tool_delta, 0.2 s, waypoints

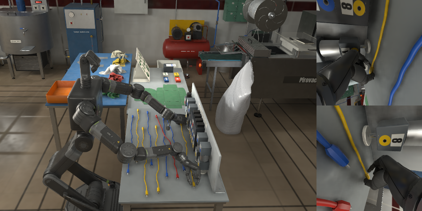R 240 1169 1208, 3 72 -70, 100 0 5, 12, tips 14 28 124, 15 66 125, 6 44 75, -10 40 66, -22 39 60. L 214 1168 1848, 12 72 68, -99 0 17, 12, tips 15 -28 124, 15 -66 126, 6 -43 74, -10 -40 66, -21 -39 59. Base. Camera 1181, 1 48 88, 100 -3 0

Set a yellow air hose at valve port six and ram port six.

R501500501500500500494t501505500i501495500m500500500r500500500l501501499 L501500500500500500495t500496501i500506500m500500500r500500500l500500500 B500500500
